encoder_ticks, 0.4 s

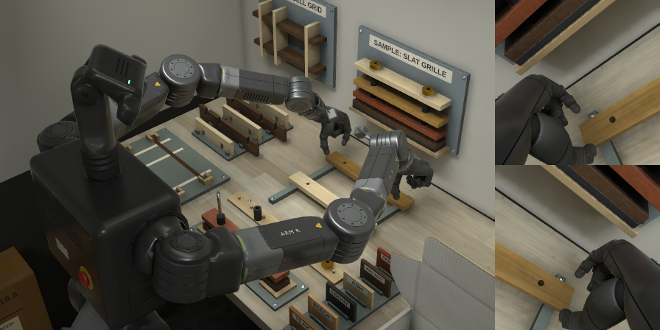R joints 79 14 -76 47 54 -57 38, 717 -117 904, 0 5 -100, 100 1 0, 30, tips 15 16 124, 15 78 126, 6 43 74, -10 40 66, -22 39 59. L joints 96 14 -118 49 86 -40 46, 716 131 904, 0 -5 -100, -100 0 0, 30, tips 15 -16 124, 16 -78 126, 6 -44 74, -10 -40 66, -21 -39 60. Torso joints 298. Base. Camera -373 -999 2040, 46 65 -61, 79 -61 -6
2952,2208,1184,2582,2665,1403,2479,30,15,16,124,15,78,126,6,43,74,-10,40,66,-22,39,59,3137,2210,703,2603,3032,1588,2571,30,15,-16,124,16,-78,126,6,-44,74,-10,-40,66,-21,-39,60,298,0,0,2048

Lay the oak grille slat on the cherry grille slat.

2952,2196,1186,2555,2672,1410,2463,29,15,16,124,15,78,126,6,44,73,-10,40,65,-21,39,59,3126,2200,710,2578,3043,1587,2551,30,15,-16,124,16,-78,125,6,-44,74,-10,-40,65,-21,-39,60,298,-2,0,2048
